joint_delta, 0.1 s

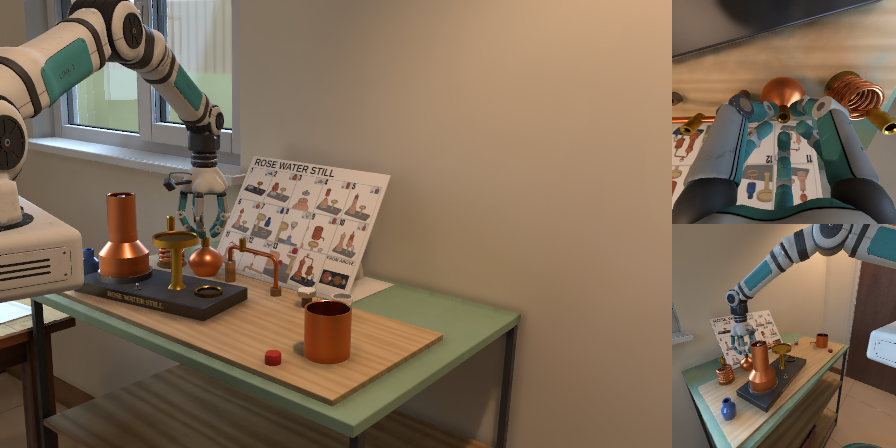R joints -37 59 62 0 60 -11, 613 418 118, -1 0 -100, 67 74 0, 31, tips 0 -24 146, 22 -7 147, 14 19 147, -14 19 147, -22 -7 147. Torso joints 774. Base. Camera -105 -936 492, 62 75 -23, 78 -63 3

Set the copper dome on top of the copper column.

R500516498500487500492t500504500i495502500m497496500r503496500l505502500 B500500500
